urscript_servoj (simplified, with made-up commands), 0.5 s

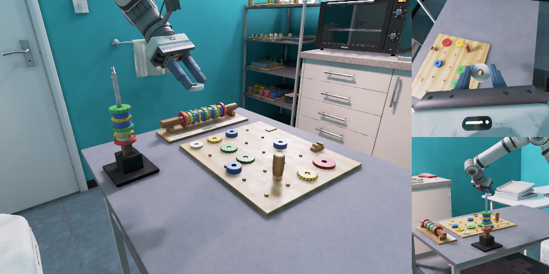R joints -37 29 92 -42 81 -55, 557 192 251, 22 -67 -71, -95 -30 -1, 40. Torso joints 443. Base. Camera 227 -328 389, 51 75 -42, 81 -58 -4
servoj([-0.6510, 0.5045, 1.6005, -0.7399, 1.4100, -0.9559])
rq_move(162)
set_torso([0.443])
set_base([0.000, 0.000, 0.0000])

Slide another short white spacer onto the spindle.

servoj([-0.8504, 0.4273, 1.5585, -0.6536, 1.6111, -0.9087])
rq_move(186)
